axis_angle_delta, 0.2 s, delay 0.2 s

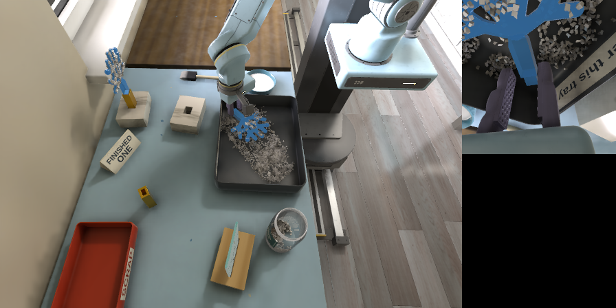R 367 -496 31, 6 5 -100, 68 -73 0, 26. Base. Camera 865 -498 614, -51 0 -86, -2 100 1

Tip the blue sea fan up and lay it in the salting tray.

position: 0.8 0.7 0.7; rotation: 0.69 -0.73 0.01 1.1
